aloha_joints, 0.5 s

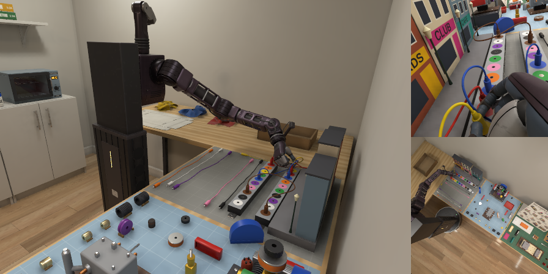R joints 51 23 96 66 -99 -48 129, 199 -714 47, 4 -78 -63, -100 2 -10, 1, tips 14 29 90, 16 47 93, 6 38 52, -8 37 47, -18 35 42. Torso joints 662. Base. Camera -732 -964 490, 75 56 -35, 61 -79 3
[0.885, 0.406, 1.669, 1.158, -1.730, -0.831, 2.254, 0.01, 0.014, 0.029, 0.090, 0.016, 0.047, 0.093, 0.006, 0.038, 0.052, -0.008, 0.037, 0.047, -0.018, 0.035, 0.042, 0.662, 0.000, 0.000, 0.000]

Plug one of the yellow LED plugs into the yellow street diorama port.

[0.849, 0.418, 1.620, 1.098, -1.800, -0.885, 2.310, 0.00, 0.016, 0.038, 0.086, 0.018, 0.038, 0.087, 0.006, 0.038, 0.052, -0.008, 0.036, 0.047, -0.018, 0.035, 0.042, 0.662, 0.000, 0.000, 0.000]
